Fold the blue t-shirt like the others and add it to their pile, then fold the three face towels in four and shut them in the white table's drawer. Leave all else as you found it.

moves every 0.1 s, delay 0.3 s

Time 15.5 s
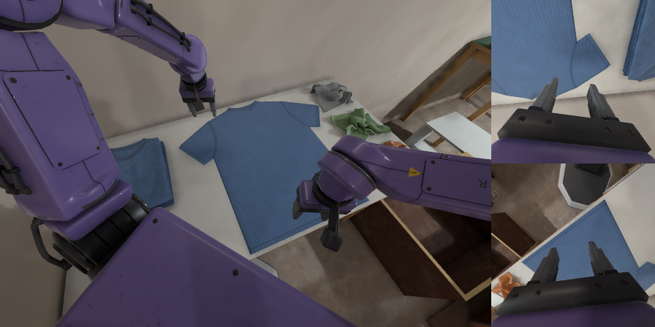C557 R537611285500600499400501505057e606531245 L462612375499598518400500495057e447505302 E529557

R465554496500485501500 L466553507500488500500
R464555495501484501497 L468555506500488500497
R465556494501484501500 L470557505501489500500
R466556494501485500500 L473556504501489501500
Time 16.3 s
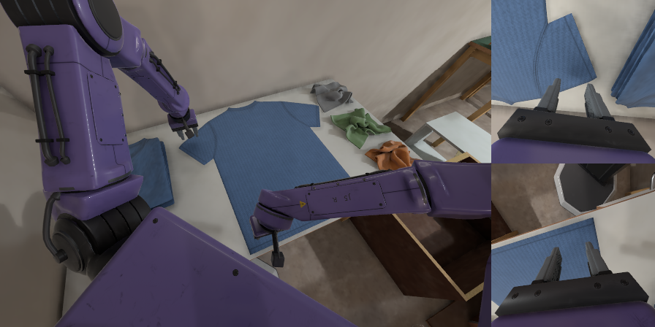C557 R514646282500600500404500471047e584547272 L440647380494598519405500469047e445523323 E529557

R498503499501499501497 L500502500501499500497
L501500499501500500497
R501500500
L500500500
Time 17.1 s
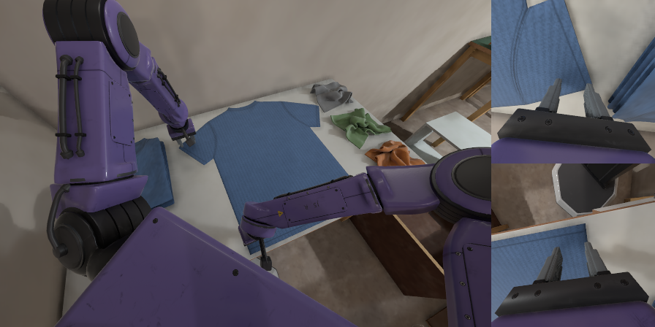C557 R507657281500600500407500463044e577554277 L435657380492598519407500462044e444530329 E529557

R501507497 L497507499
R501511496 L496511498
R501512496 L496512498
R501509497 L498510499
R501507498 L499507499
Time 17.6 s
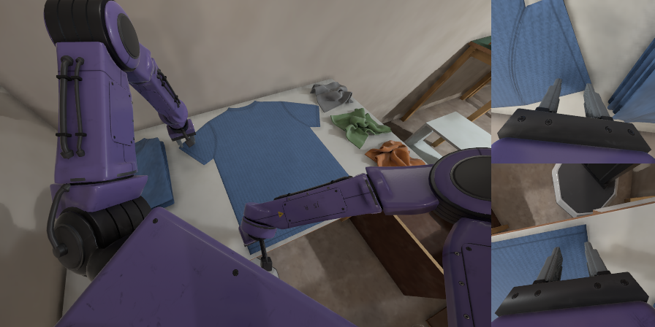C557 R508658280500600500407500463044e577554277 L435658380492598519407500462044e444531329 E529557

L500505500
R500504500 L500503500
R500503500 L500503500
R500503500 L500504499
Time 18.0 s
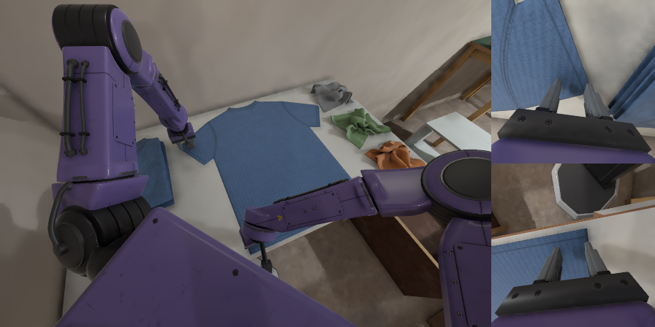C557 R508661279500600500407500463044e576556277 L434661380492598519407500462044e444533330 E529557

R500503500 L500504499
R500503500 L500504500
R500503500 L500503500
R501503500 L500504500
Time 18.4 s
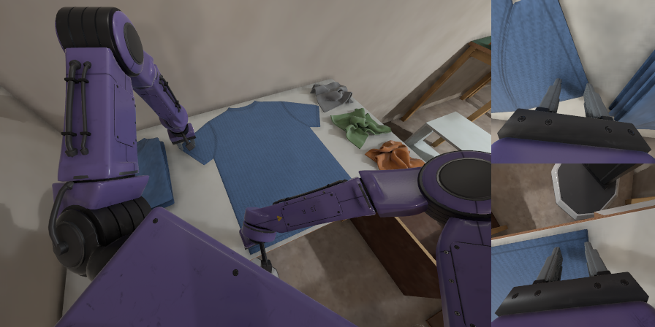C557 R508662279500600500407500463044e576557278 L434663380492598519407500462044e444534331 E529557

R501503500 L500504500
R500504500 L500504500
R500503500 L500503500
R500503500 L500504500
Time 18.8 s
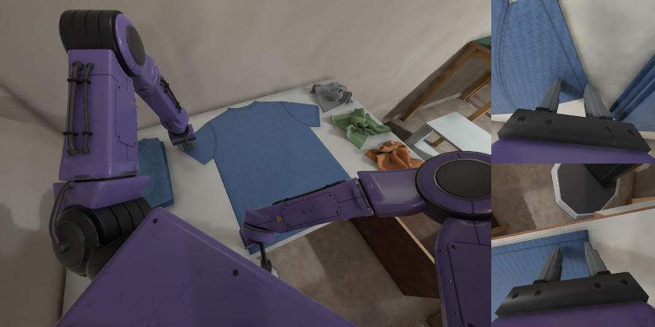C557 R508663280500600500407500463044e575558278 L434664380492598519407500462044e444535331 E529557

R500502500
hold
hold
hold
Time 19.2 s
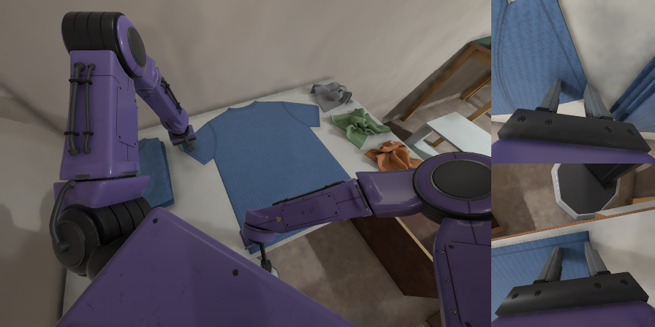C557 R508664280500600500407500463044e575558279 L434664380492598519407500462044e444536332 E529557

R499501500
R500502501
R500503501 L500503500
R500503501
R500503501
R500503501
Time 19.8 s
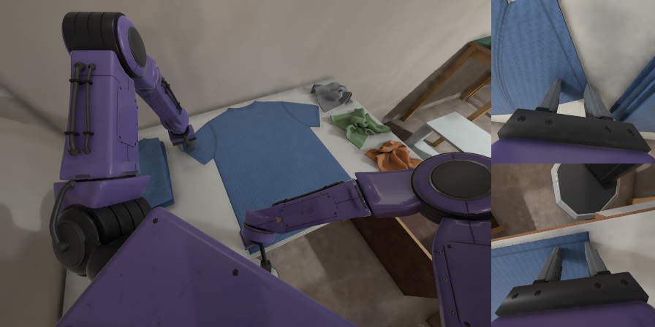C557 R508665280500600500407500463044e575559279 L434664380492598519407500462044e444536332 E529557

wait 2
R500503501500500500494 L500504500499500500494
R502502501 L502504501
R503502502500500500490 L503503501500500500490
R504503502 L504503502
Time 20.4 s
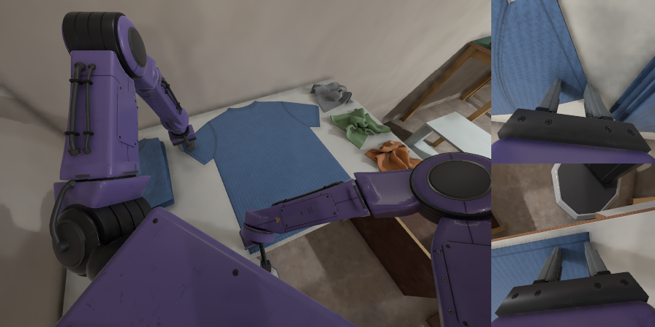C557 R508665280500600500407500463044e575559279 L434664380492598519407500462044e444536332 E529557

R504503502499500500495 L504504502500500499492
R504502502 L504504502
R504502502499500500494 L504503502500500500495
R505503503 L504503502500500500500
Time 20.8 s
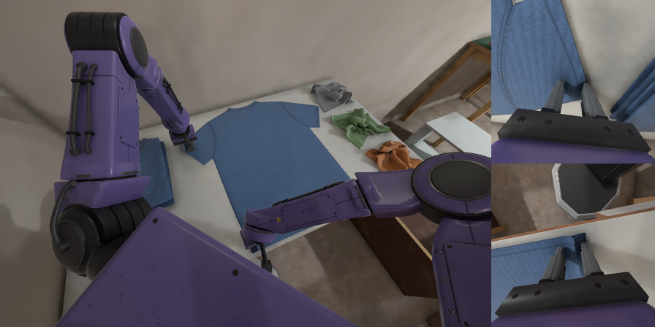C557 R509665280500600501407501463027e575559279 L435664381492598519407500462026e445536332 E529557

R505503503500500500495 L505503502500500500494
R505503502 L505504502
R505502502500500500494 L505504502500500500494
R505503502 L505503502
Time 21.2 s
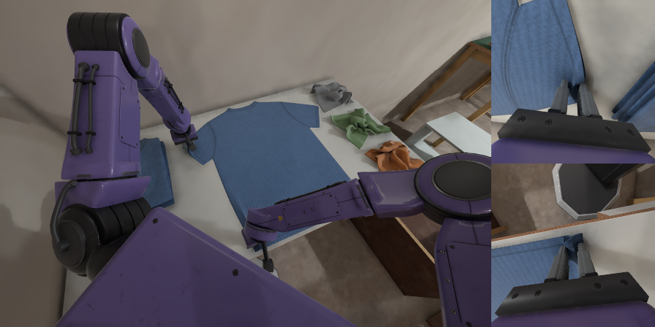C557 R510665281500600500407500463016e576559278 L436664381492598519407500462016e445536333 E529557

R505503502500500500497 L505503502500500500497
R505503502
R505503502 L504504502500500499495
R505503502 L504504502
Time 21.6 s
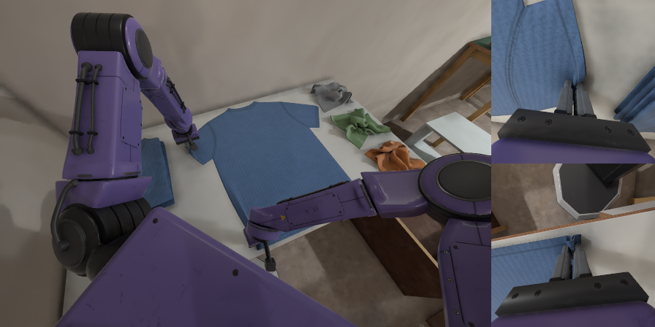C557 R511665281500600500407500463007e577558278 L437664382492598519407500463005e446536333 E529557

R505503502
L503503501
hold
L502504501
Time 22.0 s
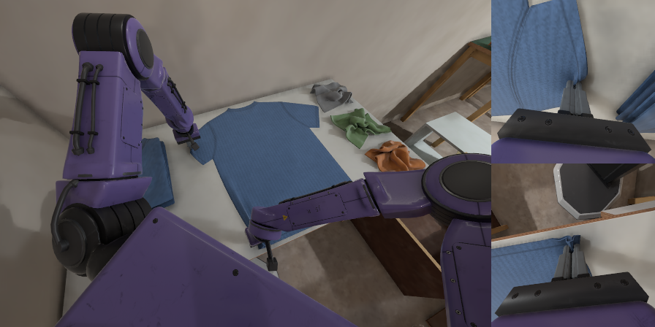C557 R512665282500600501407500462006e578558278 L438664382493598519407500463003e447537333 E529557

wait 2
R503501502 L505499502
R504498502 L509493504500500501500
R507495503 L516484507501500501500
R508492503499500500500 L521476509502500502500
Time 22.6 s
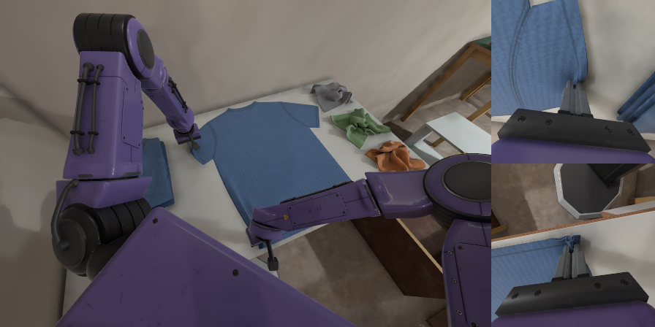C557 R513665282500600501407500463006e579558278 L439664382493598519407500463003e447537333 E529557

R509490503499500500495 L525470509
R509489503 L526470509502500501500
R509489503 L526470510503500501500
R509489504 L525471510503500501500
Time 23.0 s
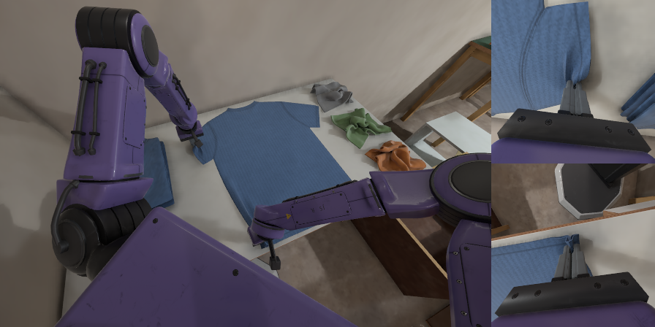C557 R514664282500600500407500463006e580557276 L443660383492598520407500463003e451534330 E529557

R509489504 L526471511503500501500
R509489503 L527471510503500501500
R509489503 L528471511503500501500
R509489503 L528472511503500502500
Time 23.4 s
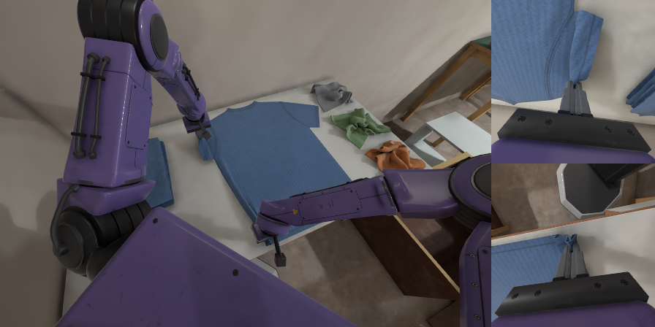C557 R517660283500600499407500463004e583554274 L451650387490597523407500462003e458528326 E529557

R509490504 L528473512503500502500
R509490504 L529473512503500502500
R510490504 L530473512503500501500
R511489504 L531473512504500501500
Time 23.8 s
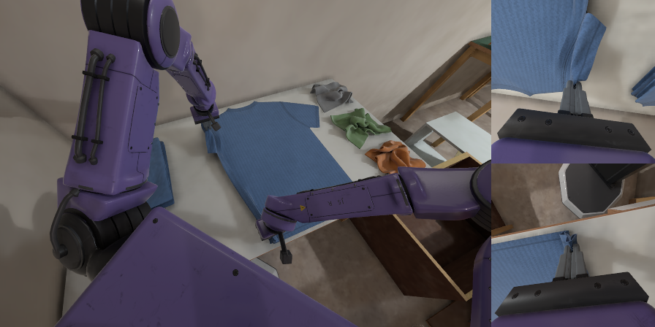C557 R520656284500600500407500463004e586551272 L460641390489596526407500462003e465524322 E529557

R511490504 L532474513504500501500
R511491504 L532477513504500501500
R511494504 L533483513503500501500
R512497505 L533491513503500502500
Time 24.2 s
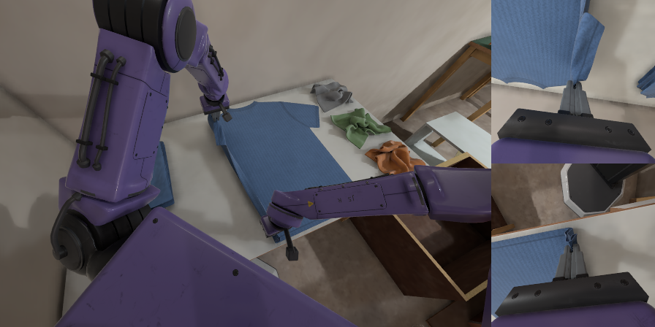C557 R523653286500600500407500463004e589548270 L470632394487595529407499462003e472522317 E529557

R512501504 L533501513504500502500
R512503505 L533510514504500502500
R511505504 L534517514504500501500
R511507505 L534522513504500501500
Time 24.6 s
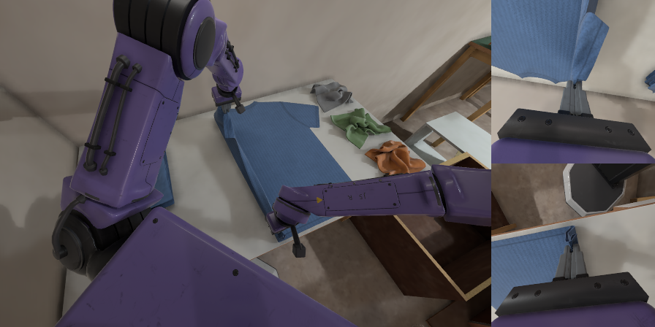C557 R527650287500600499407500463004e592547268 L481625399486593533408500462003e478523315 E529557

R511508504 L533524513504501501500
R511508504 L531525513504501501500
R510508504 L531525512504501501500
R510508504 L530525512504500501500
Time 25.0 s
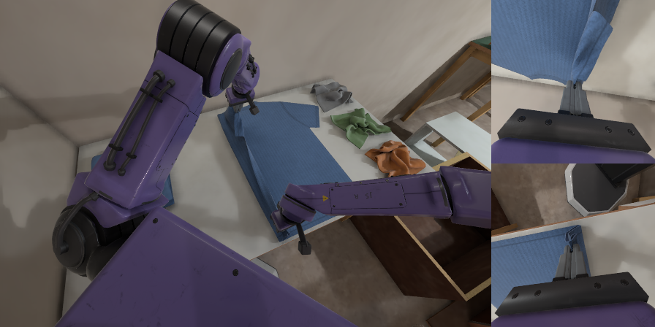C557 R531652289500600499407500463004e594547266 L492630403484592537408499462003e486531316 E529557

R510509504 L529526511504500501500
R510509504 L528527511504500501500
R509509504 L528528511504500501500
R509509503 L527528511504500501500
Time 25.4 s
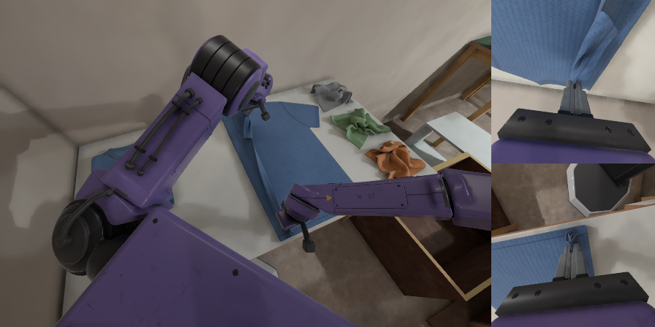C557 R534655290500600499407500463004e596548266 L502638407483590541407499462003e493542318 E529557

R509509503 L527528511
R509509503 L527529511503501501500
R509509504 L526529511503501501500
R509510503 L525529511504501501500
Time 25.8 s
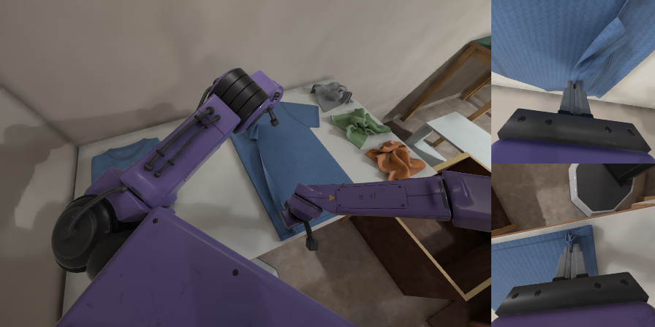C557 R537658291500600499407500463004e597550265 L511647411481588544408499462003e497555320 E529557

R507508503 L522525509
R505507502 L517520506503500500500
R503504502 L509512503502500500500e479549504
Le486530502
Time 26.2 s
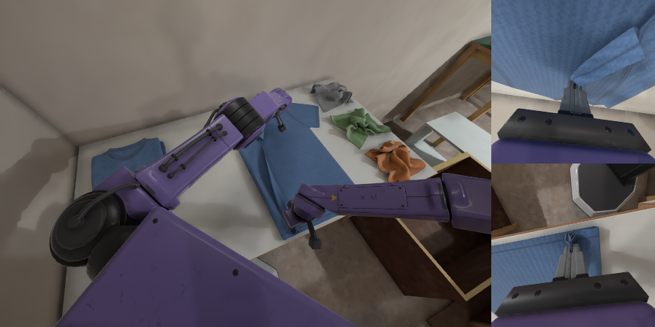C557 R540661293500600499407500463004e598552265 L520657415480586546407499462003e496572323 E529557

L500501501
hold
hold
hold
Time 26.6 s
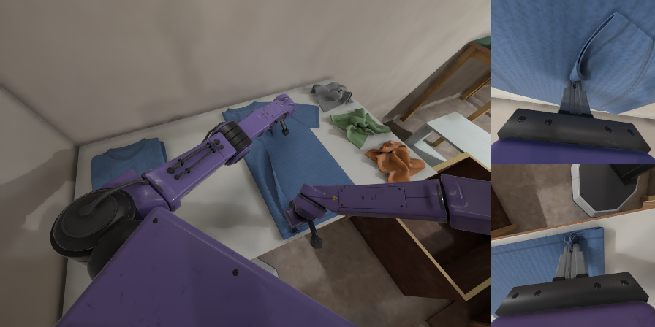C557 R542663293500600499407500463004e599553265 L524662416480585549408500462003e490590324 E529557

hold
R500500500500500499510 L500501500500500500510
R501500500500500499508 L500501500500500500509
hold
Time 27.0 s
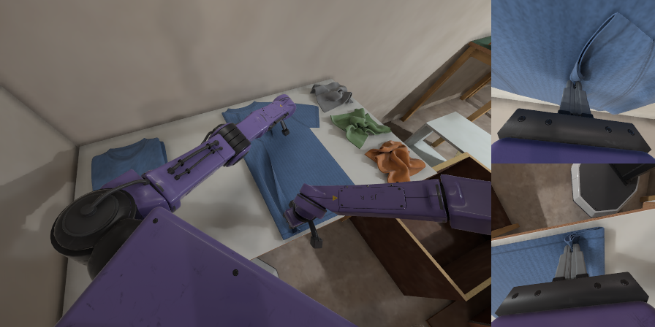C557 R542663293500600499407500463004e599553265 L524662416480585549407500462003e489590324 E529557

R500500500
hold
hold
R501500500500500500508 L500500501500500500508
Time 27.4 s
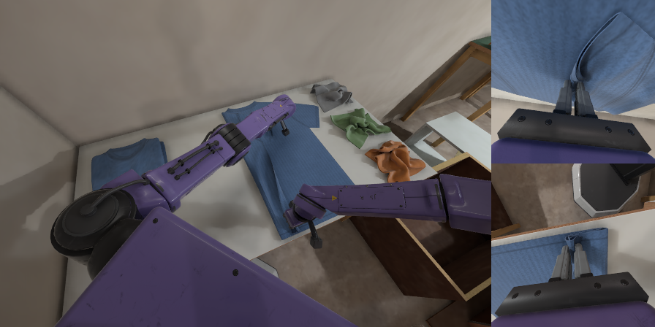C557 R542663293501600499407500463012e598553266 L524662416480585549407500462012e489590324 E529557

R503500501
R505500502500500500516 L500500500500500500510
R507500503 L500499500
R508500503 L500498500
R509501504 L500497501
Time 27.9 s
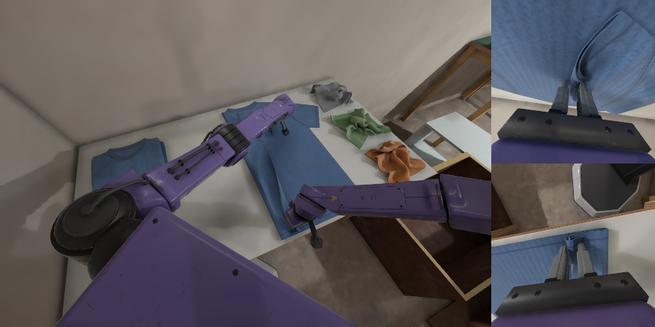C557 R542663293501600499407500463030e599553265 L524662416480585549407500462030e489591324 E529557

R510501504 Le498503500
R511501504
R511501504 L500499500
R511501505
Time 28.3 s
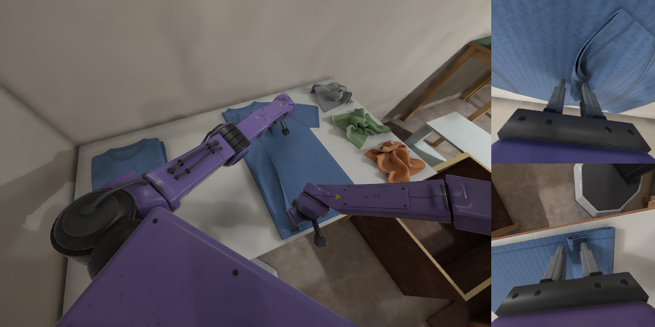C557 R545663294501600499407500463030e600552264 L524662417480585549407500462030e489590324 E529557

R510500504
R509500503
R506500502
hold
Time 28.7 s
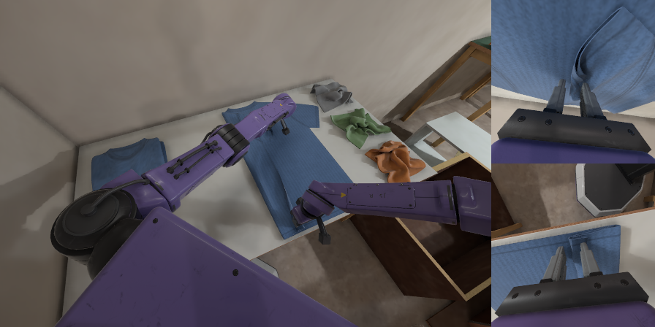C557 R549663296501600499407500463030e601552263 L524661417480585549407500462030e488591324 E529557

hold
hold
R505500502 L501499499e506488499
R510501504501501501500 L500496499e513475498
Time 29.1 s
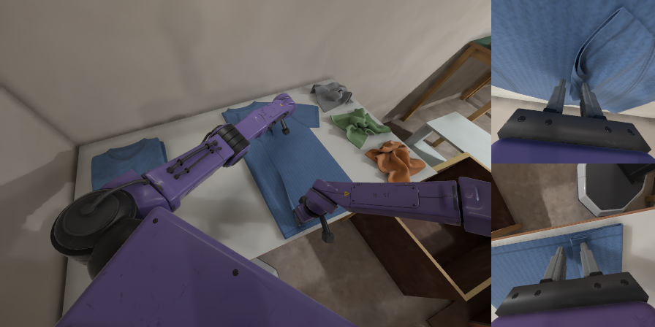C557 R551663297501600499407500463030e603552262 L524661417480585549407500462030e488591324 E529557

R518501507501502501500 L500491497e519463497
R523501509501503501500 L498486495
R527500511500504500500 L499479493
R528500511500505500500 L498474491
R525499510500506500500 L496471489499500500500
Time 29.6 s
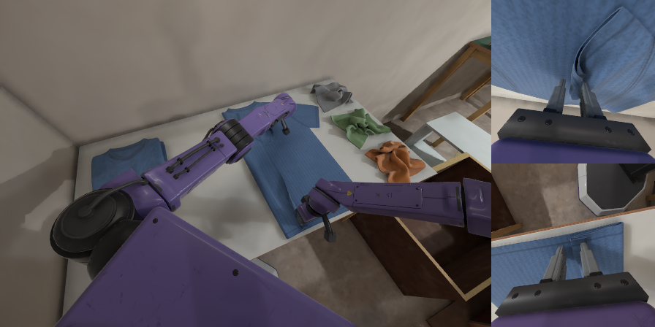C557 R553663298500600500407500463030e604553261 L525661416480585549407500462030e492585324 E529557

R521498508500507500500 L494472487
R517494507500508500500 L493473485497500499500e503456494
R514490506500508500500 L491475484497500499500e497456495
R511486505500508500500 L490476483496500499500e492457497
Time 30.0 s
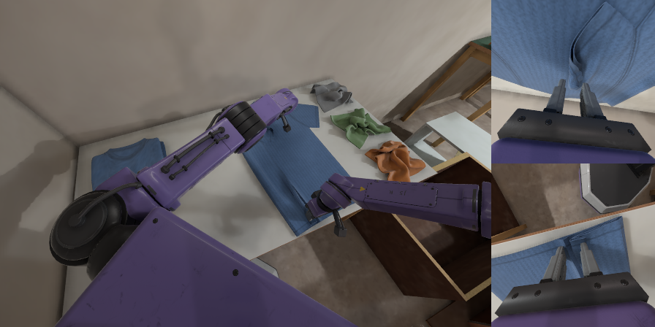C557 R562663301500600500405500468030e608553257 L524653414480585549407500462030e498570321 E529557

R506484503500508500500 L490478482496500498500e491460496
R504482501500509499500 L490478481496500499500e489462496
R502481499500509500500 L490478481496500499500e487464496
R500478499500509500500 L491479480496500499500e485466496
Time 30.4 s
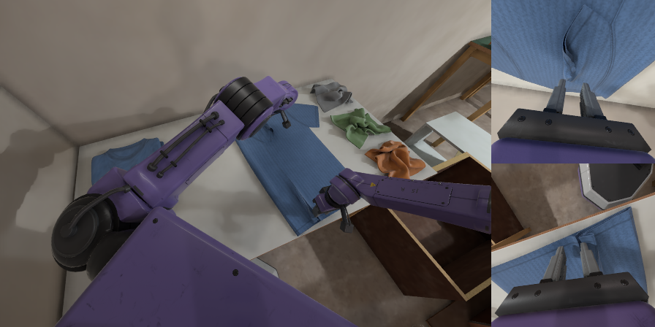C557 R567661304499600500403499477030e610552255 L521644409481586547407500462030e498555318 E529557

R499476497500509500500 L491479480496500498500
R498473497500509500500 L491480479496499498500
R497471495500509500500 L491480479496500499500
R496468494500509500500 L491481478496499499500
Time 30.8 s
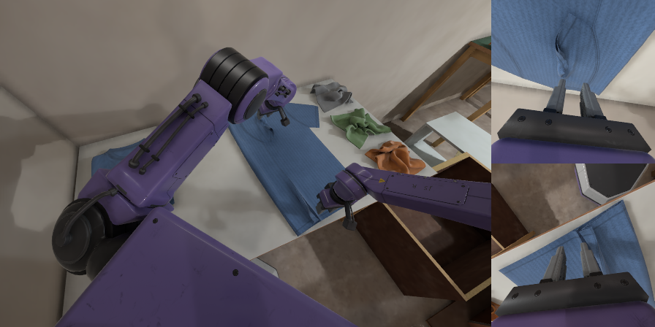C557 R568655304499600500401499487030e611549252 L518637403483589543407500463030e494543317 E529557

R495467493500509500500 L491482478496500499500
R494470494500508500500 L492484481496500499500
R494475495500507500500 L493488485497500499500
R496485497 L496493491
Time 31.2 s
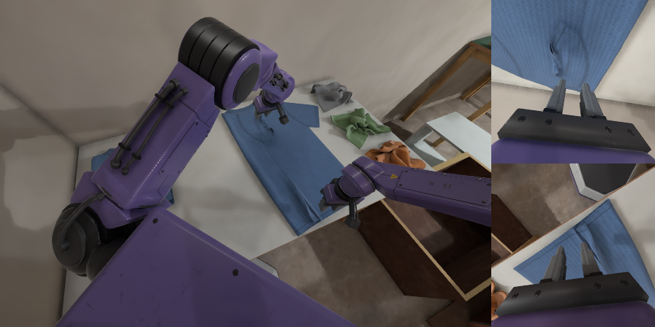C557 R567645302499600501400499497030e612543248 L515630395484590540407500463030e491533313 E529557

hold
hold
R500500500
L500500500
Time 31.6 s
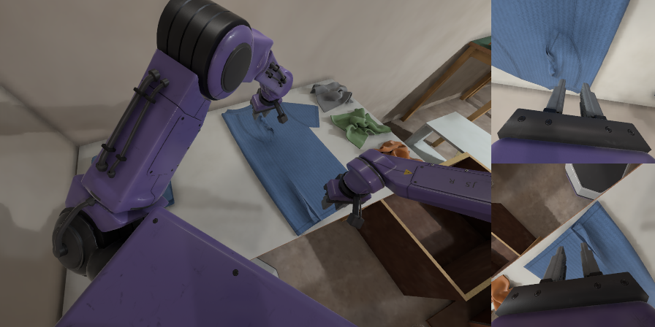C557 R566636301500600501400500506030e612539244 L513626390486592537407500463030e488526310 E529557

hold
R497500499500498500500
R493501498500495500500
R486505498499491500500
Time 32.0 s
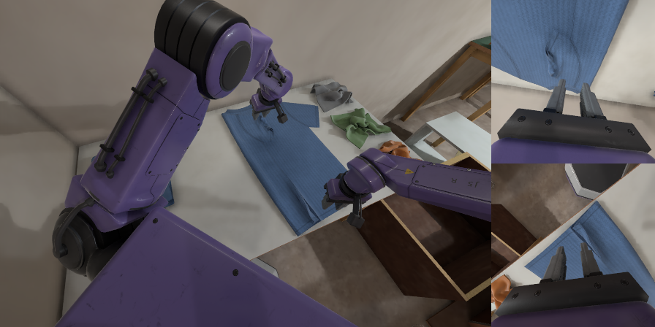C557 R565636300500600501400500506030e612538244 L513626390486592536407500463030e488526310 E529557

R480510497499487500500
R477516497500484499500
R476522496500483499500
R478526495500482500500
